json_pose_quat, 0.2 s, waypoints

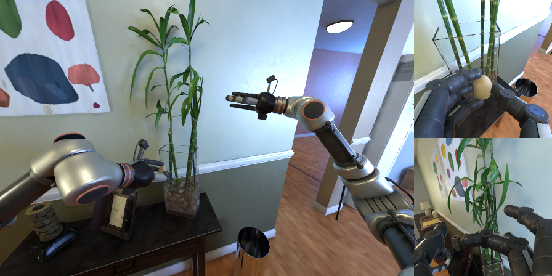R 637 -274 1377, 59 80 10, 81 -58 -10, 26, tips 0 -61 145, 23 38 146, 0 -17 119, -23 38 147. L 587 14 1141, 73 -50 -47, -63 -77 -14, 22, tips 0 19 144, 23 -11 146, 0 -21 147, -23 -5 145. Base. Head -16 19. Camera 140 -26 1409, 91 -26 -33, -28 -96 0
{"right": {"position": [0.637, -0.274, 1.377], "rotation": [0.367, -0.612, -0.270, -0.646], "gripper": 0.026, "thumb": [0.000, -0.061, 0.145], "index": [0.023, 0.038, 0.146], "middle": [0.000, -0.017, 0.119], "ring": [-0.023, 0.038, 0.147]}, "left": {"position": [0.587, 0.014, 1.141], "rotation": [0.114, 0.794, -0.322, 0.503], "gripper": 0.022, "thumb": [0.000, 0.019, 0.144], "index": [0.023, -0.011, 0.146], "middle": [0.000, -0.021, 0.147], "ring": [-0.023, -0.005, 0.145]}, "base": [0.000, 0.000, 0.000], "head": [-0.281, 0.331]}

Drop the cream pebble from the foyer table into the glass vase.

{"right": {"position": [0.637, -0.273, 1.378], "rotation": [0.371, -0.608, -0.268, -0.649], "ring": [-0.023, 0.036, 0.146]}, "left": {"position": [0.600, -0.006, 1.168], "rotation": [0.128, 0.787, -0.259, 0.546], "gripper": 0.008, "thumb": [0.000, 0.009, 0.140], "index": [0.023, -0.004, 0.144], "middle": [0.000, -0.012, 0.144], "ring": [-0.023, -0.003, 0.144]}, "head": [-0.278, 0.332]}
